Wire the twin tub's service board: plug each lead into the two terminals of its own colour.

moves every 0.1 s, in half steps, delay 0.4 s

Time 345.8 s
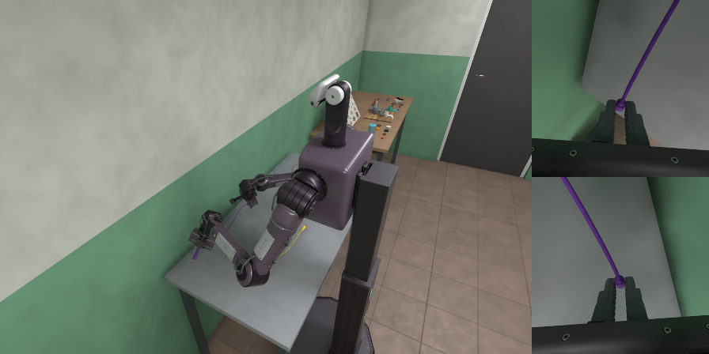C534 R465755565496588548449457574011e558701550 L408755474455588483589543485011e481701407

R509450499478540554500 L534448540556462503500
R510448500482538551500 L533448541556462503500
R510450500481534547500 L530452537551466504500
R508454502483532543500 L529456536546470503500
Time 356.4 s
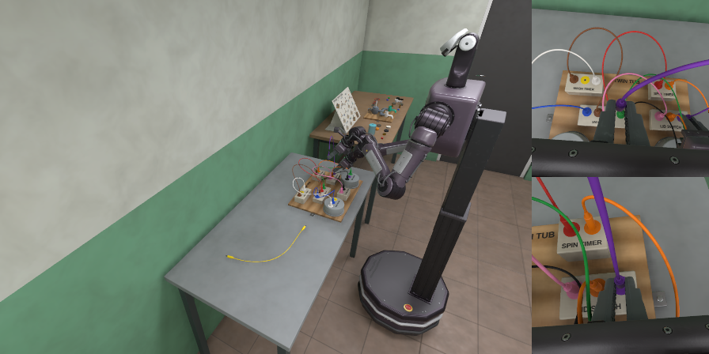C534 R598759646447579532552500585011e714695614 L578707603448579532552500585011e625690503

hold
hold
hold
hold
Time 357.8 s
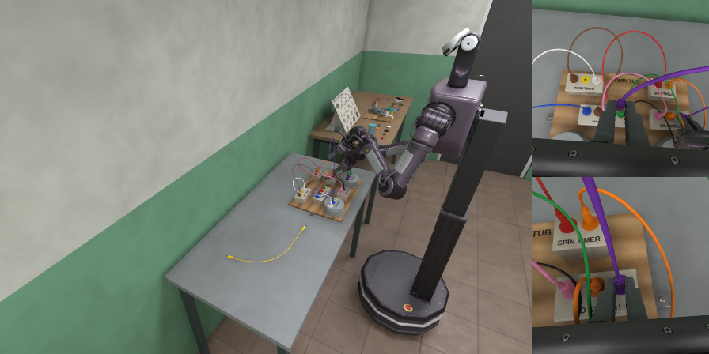C534 R598762646446578533552500585011e713695614 L578707603448579532552500585011e626690503

R504502499497500497500
R503496497499500498500
R502496499500500500500
hold
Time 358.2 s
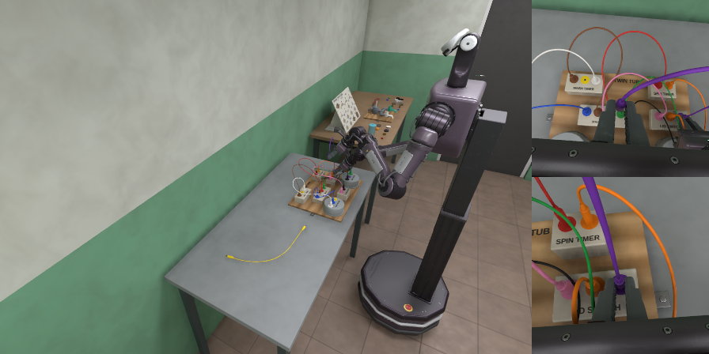C534 R598762646447578533552500585011e713695614 L578707603448579532552500585011e626690503

hold
hold
hold
R502496499500500500510
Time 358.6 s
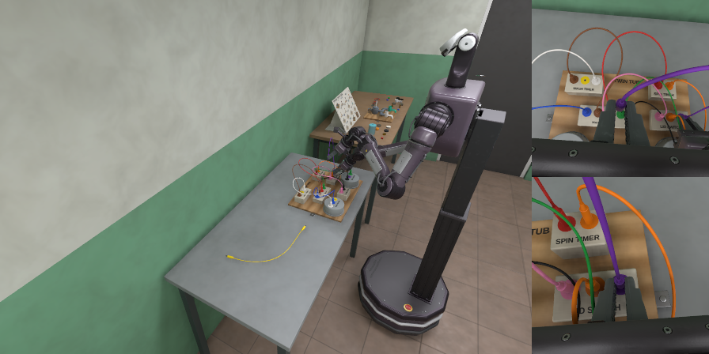C534 R598762646447579532552500585011e713695614 L578707603448579532552500585011e625690503

R502496499500500500508
hold
hold
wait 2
R507492497
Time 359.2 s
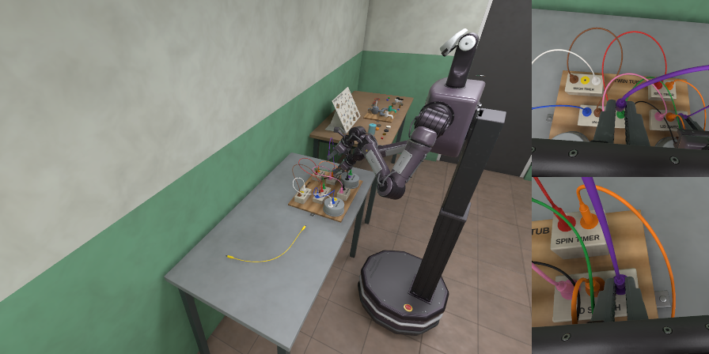C534 R598761646447579532552500585021e713695614 L578707603448579532552500585011e625690503

R517478492
R529464492
R543454499e546502509
R542440507
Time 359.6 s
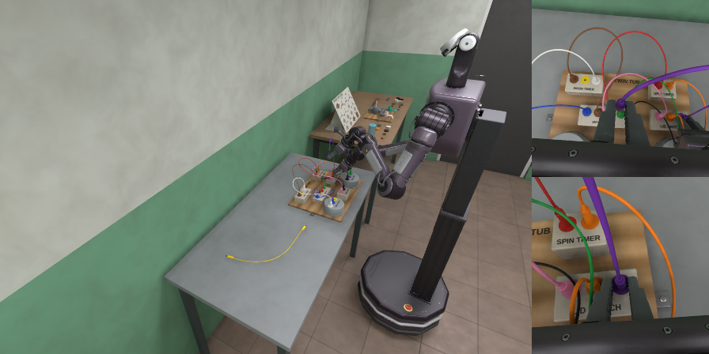C534 R598761645447579532552500585019e714695614 L578707603448579532552500585011e625690503

R531426513
R515406509501500502500
R499386493
R489374483503500503500 L511498504
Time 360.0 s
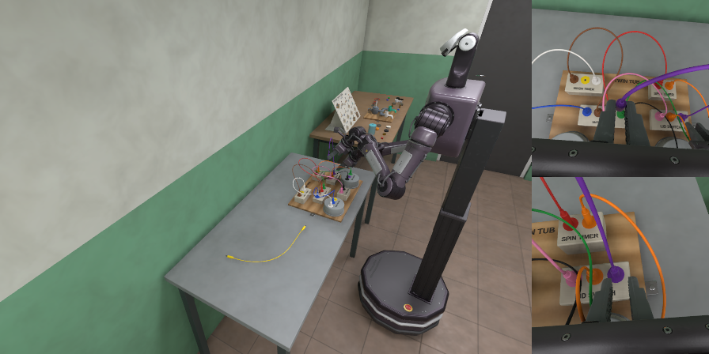C534 R606751645447579532552500585019e724696615 L578707603448579532552500585011e625690503

R488372482504500505500 L530498512
R501390502504500505500 L560496526
R524420537501500504500 L592498541
R545452572 L614500552
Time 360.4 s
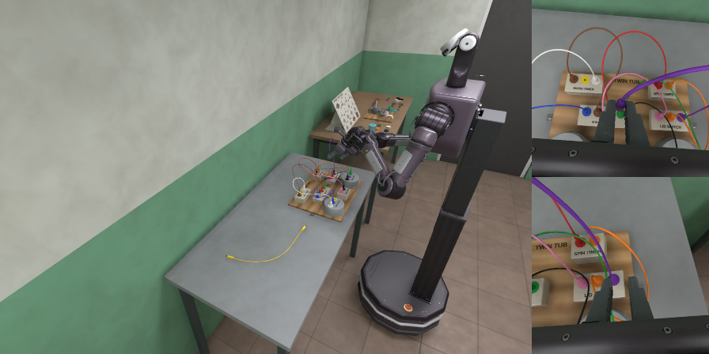C534 R607731645446578532552500585019e726695617 L578707603448579532552500585011e625690503

R559480599501500502500 L624500555
R569496611 L624502555
R572500612 L617508552
R561502592 L586530543
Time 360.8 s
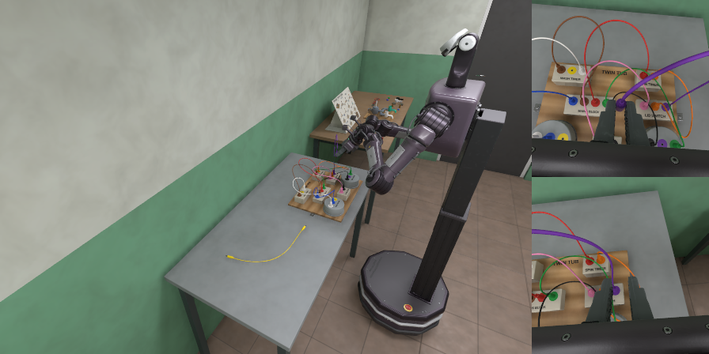C534 R610709652444576533552501585019e726695617 L596707612447579532552500585011e608680510

R540502560 L542558533
R519500531e478498502 L505580522
R506496511e497500513 L484594515
Re502500512 L480602511
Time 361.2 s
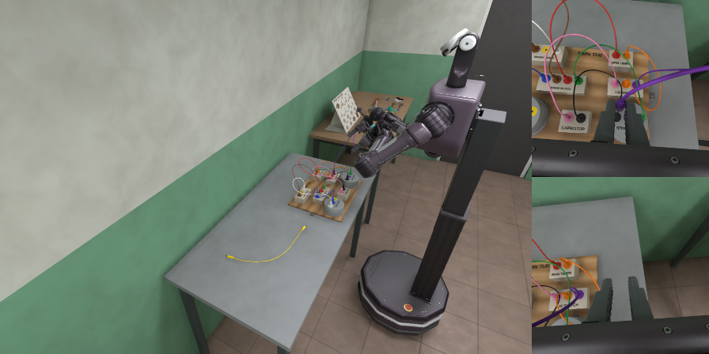C534 R623708673443575534552501586019e720697599 L618709622447578532552500585011e604675526

L488604504
L494596499
L499582498
L500558497
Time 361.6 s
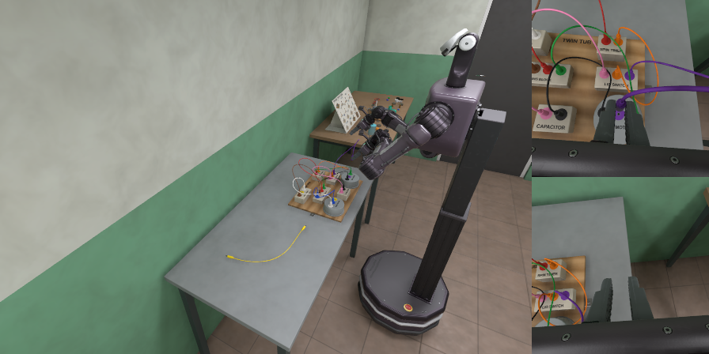C534 R627709679444575534552501585019e714696595 L618730628448579532552500585011e614682529

L500528497
L500508497
hold
hold
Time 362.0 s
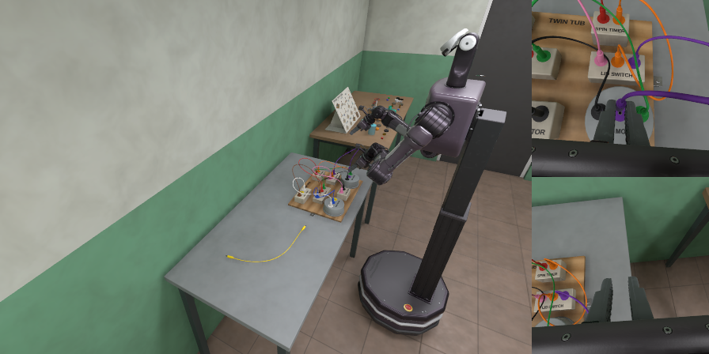C534 R627709679444575534552500585019e714696596 L617747628447579532552500585011e621686527

hold
L502500499
hold
hold
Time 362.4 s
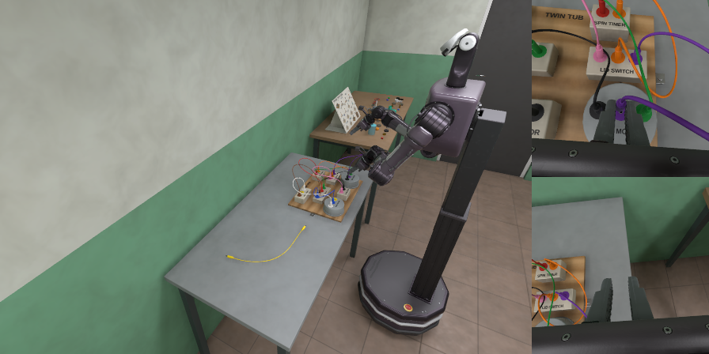C534 R627709679444575534552500585019e714696596 L617750628448579532552500585011e622687527

R502498496
hold
R500498497
hold
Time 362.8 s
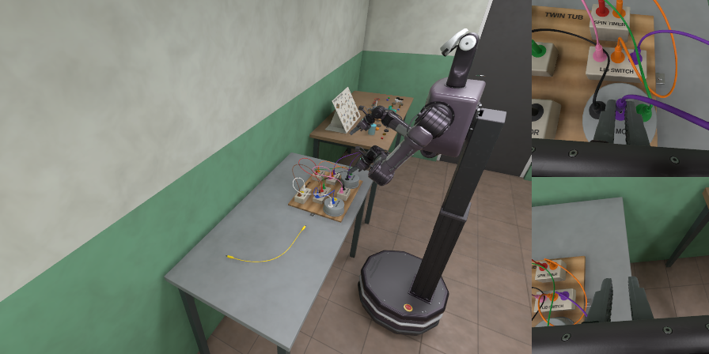C534 R627709679444575534552500585019e714696596 L617750628448579532552500585011e622688527

hold
hold
L502500499
L504502499
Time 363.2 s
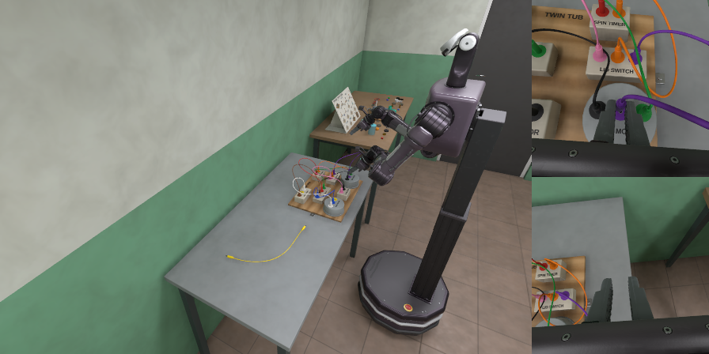C534 R627709679444575534552500585019e714696596 L617750628448579532552500585011e622688527

L504506499498500501500
L504510499
L504512499
L503512497
L500508497
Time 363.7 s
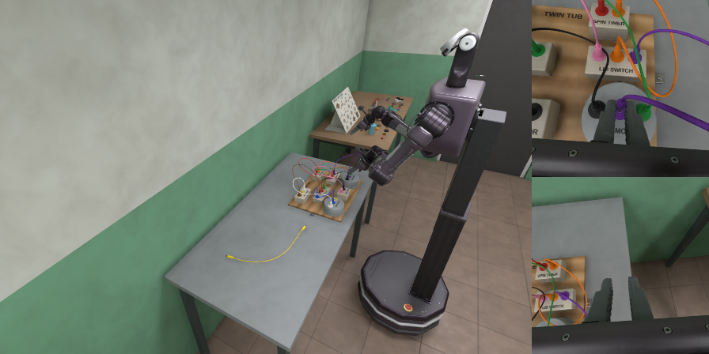C534 R627709679444575534552500585019e714696596 L618751628447579532552500585011e623688528

L500504497
hold
hold
hold
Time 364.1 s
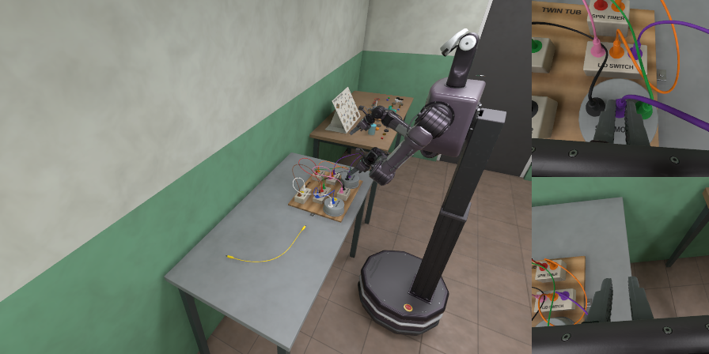C534 R627709679444575534552500585019e714696596 L618753628447579532552501585011e624688528

L500506497
L500510497
L502516496
L502520496497500500500
L502522496496500498500
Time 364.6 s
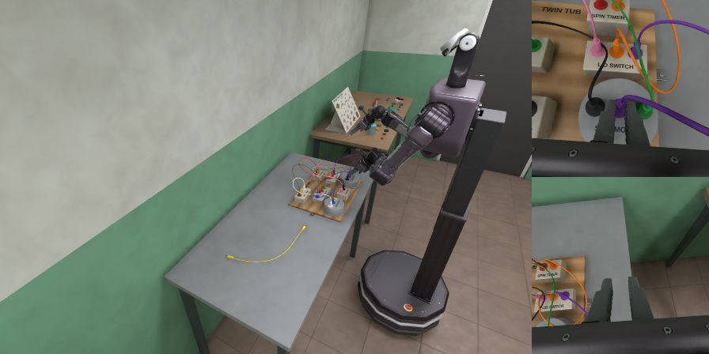C534 R627709679444575534552500585019e714696596 L618754628447579532552500585011e624688528

L502520496
hold
hold
L502514496
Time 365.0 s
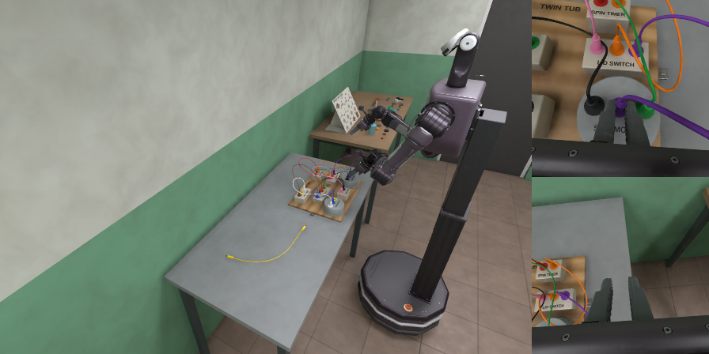C534 R627708679444575534552500585019e714696596 L618756628446578532552501586011e625688529

L502508496
L500502497497502497500
L500496497
L502494499502500499500
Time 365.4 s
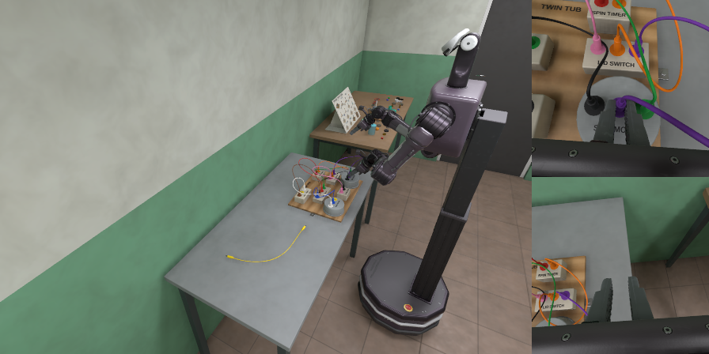C534 R627709679444575534552500585019e714696596 L618756628446578532552501586011e625688529

hold
L502494499501500502500
hold
hold
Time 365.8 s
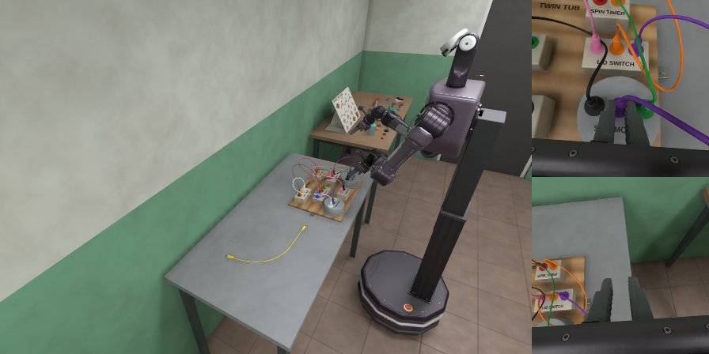C534 R627709679444575534552500585019e714696596 L618756628448579531552501585011e625689528

L502494499501500502510
L502494499501500502508
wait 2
L505494493
L513480487
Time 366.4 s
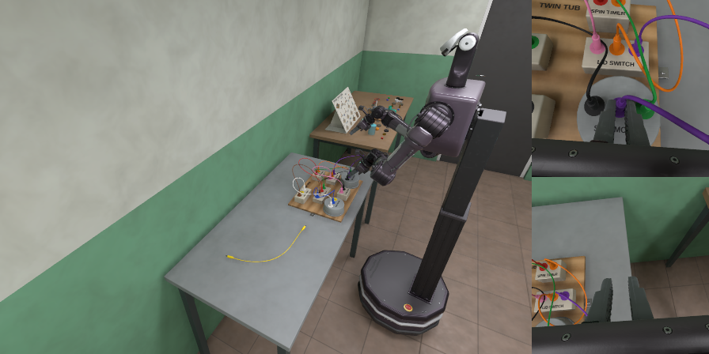C534 R627709679444575534552500585019e714696596 L618756628447579531552501585011e625688529

L523456484
L529428482
L526406482
L516392487
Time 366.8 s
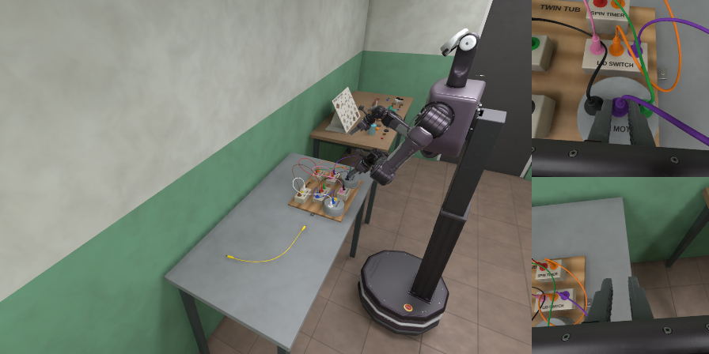C534 R627709679444575534552500585019e714696596 L619754628447579532552501585019e625688529

L506386495
L500386497
L491396492
L475414482
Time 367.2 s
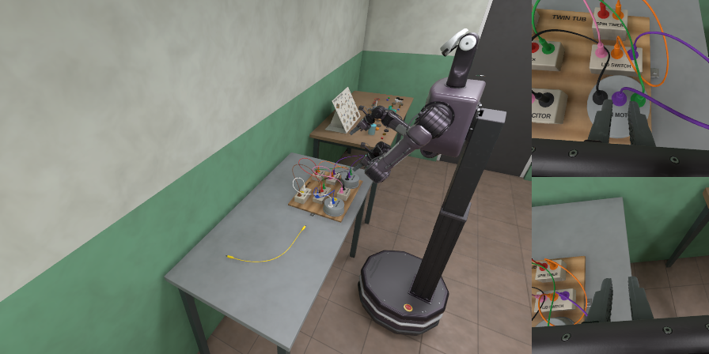C534 R627709679444575534552500585019e714696596 L624740625447579532552500585019e617684529

L447444466
L415474448
L392492436
L385498431
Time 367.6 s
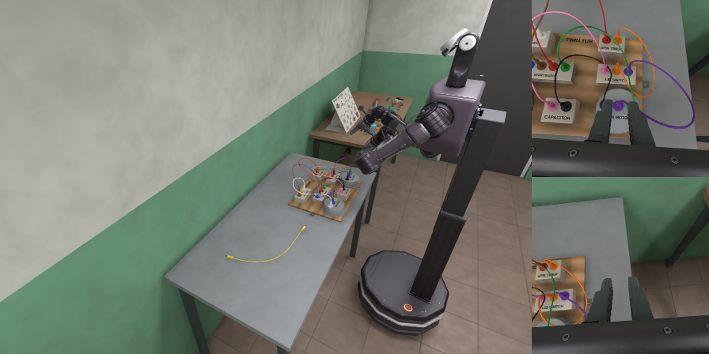C534 R627709679444575534552500585019e714696596 L623714623447579532552500585019e605674532

L391498434500500500500
L401498441
L425500455
L459502474
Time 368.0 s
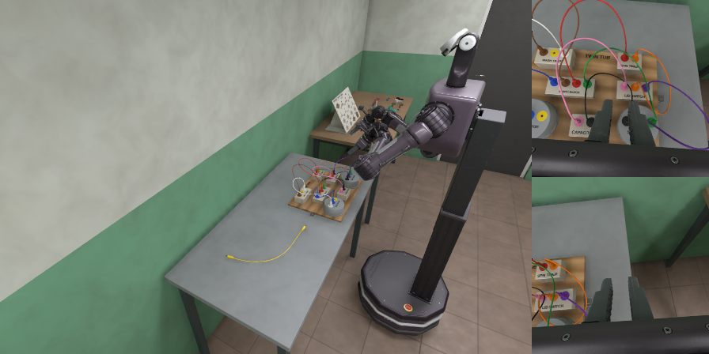C534 R627709679444575534552500585019e714696596 L607708614448579532552500585019e603676517

L484502490
L496500498
hold
hold
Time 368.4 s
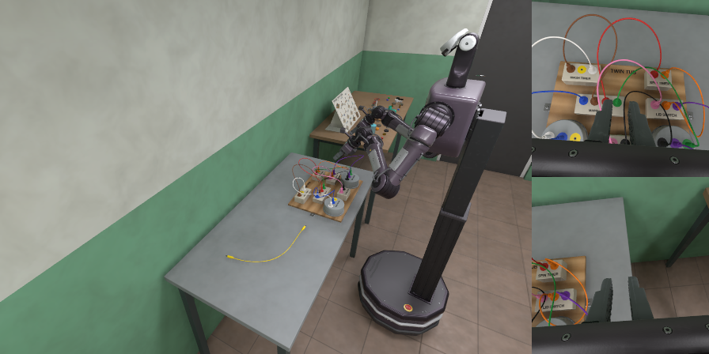C534 R627708679444575534552500585019e714696596 L585708601448579532552500585019e620686500

hold
hold
hold
L504498499
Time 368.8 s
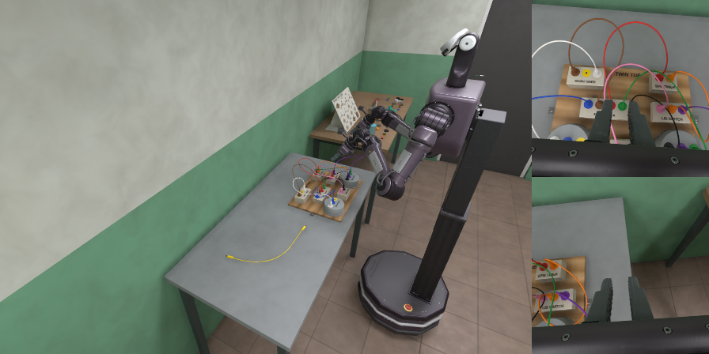C534 R627709679444575534552500585019e714696596 L582708600448579532552500585019e623688500

hold
hold
hold
Re504502512
Re511504520
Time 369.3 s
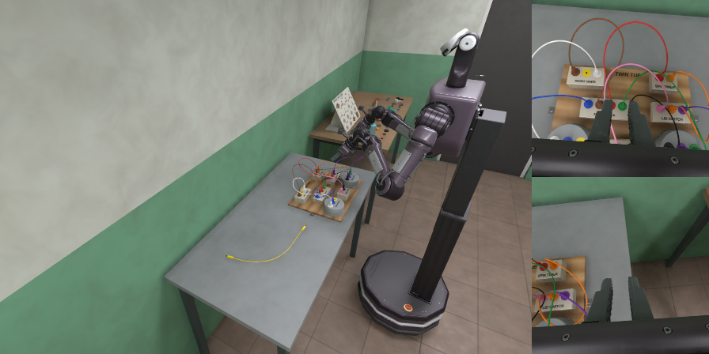C534 R627709679444575534552500585019e714696596 L583708600447579532552500585019e622688499

Re511502520
hold
hold
hold
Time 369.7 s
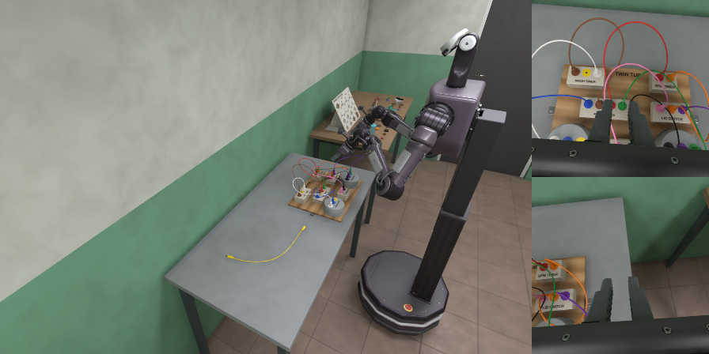C534 R627708679444575534552500585019e715696597 L583708600447579532552500585019e622687499

B500501500
B500504499
B500510499
B499516498
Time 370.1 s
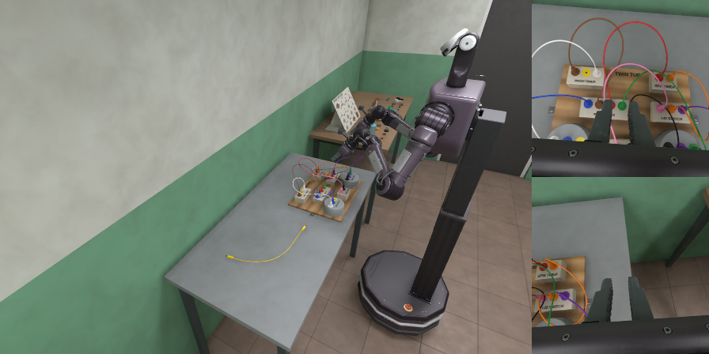C534 R627709679444575534552500585019e716696599 L583708600447579532552500585019e622687499

B499521498
B499525497
B499530497
B499535496
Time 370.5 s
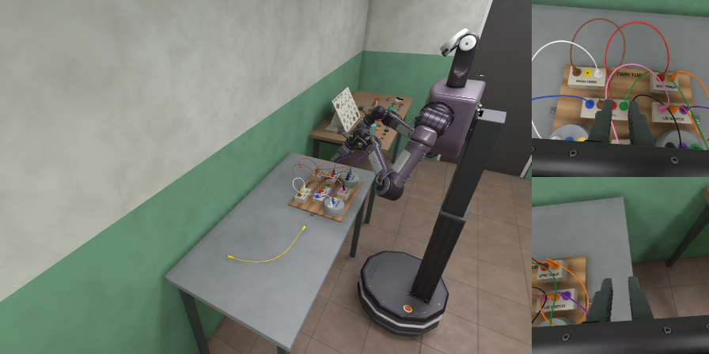C534 R626709677444575534552501585019e715696597 L582708599447579532552501585019e621687498

B499540495
B499544495
B499548495
B498551494
